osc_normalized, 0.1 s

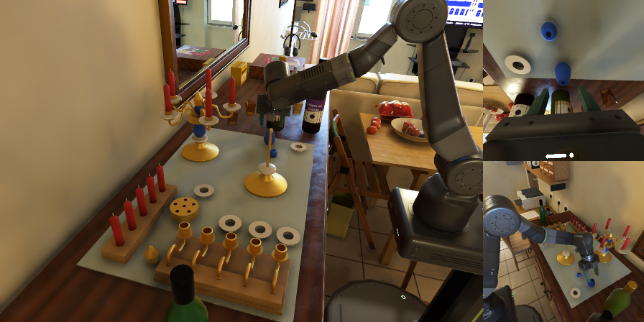R 622 -158 97, 7 -48 -88, 99 15 0, 58. Base. Camera 503 825 563, 18 -82 -54, -97 -25 4

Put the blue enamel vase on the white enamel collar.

[-0.002, -0.006, 0.000, -0.007, -0.006, -0.004, -0.05, 0.000, 0.000, 0.000]
